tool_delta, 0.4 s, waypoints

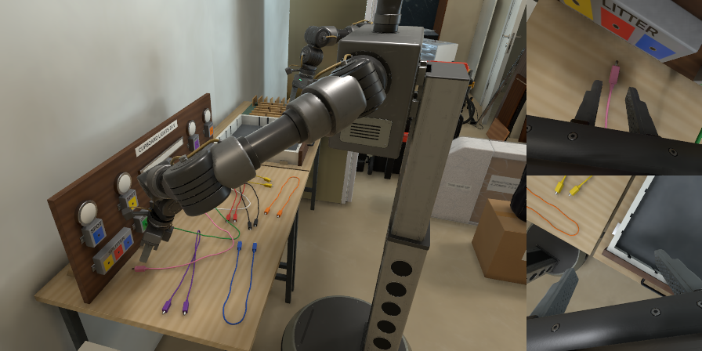R 152 470 1477, -23 97 -11, -45 -1 89, 101. L -339 684 768, -42 91 -1, -2 0 100, 32. Base. Camera 1572, 0 49 87, 100 0 0

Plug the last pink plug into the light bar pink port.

R500500500 L498500555501500500500 B500500500
